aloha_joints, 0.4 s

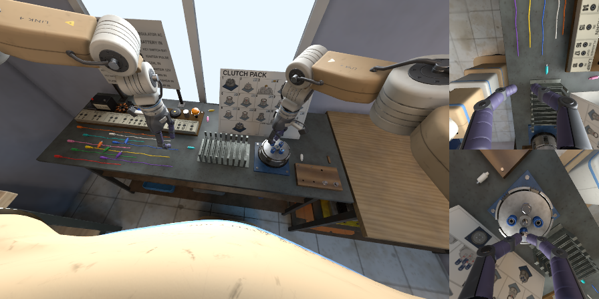R joints 91 1 -110 50 -74 13 4, 479 -142 926, -1 1 -100, -73 68 1, 5, tips 0 -11 145, 0 11 146. L joints 109 33 -115 110 -71 10 -15, 373 250 991, 0 0 -100, 100 0 0, 23, tips 0 20 146, 0 -20 147. Torso joints 572. Base. Head 8 57. Camera 87 11 1428, 53 8 -84, 14 -99 0
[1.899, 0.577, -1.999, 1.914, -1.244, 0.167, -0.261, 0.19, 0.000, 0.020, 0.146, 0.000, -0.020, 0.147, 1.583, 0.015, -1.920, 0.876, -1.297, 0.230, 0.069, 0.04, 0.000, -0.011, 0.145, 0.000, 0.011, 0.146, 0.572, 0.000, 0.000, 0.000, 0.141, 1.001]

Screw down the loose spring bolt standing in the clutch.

[1.900, 0.577, -1.998, 1.913, -1.245, 0.169, -0.261, 0.19, 0.000, 0.020, 0.146, 0.000, -0.020, 0.147, 1.584, 0.015, -1.919, 0.879, -1.296, 0.223, 1.032, 0.00, 0.000, 0.019, 0.127, 0.000, -0.031, 0.116, 0.571, 0.000, 0.000, 0.000, 0.142, 1.001]
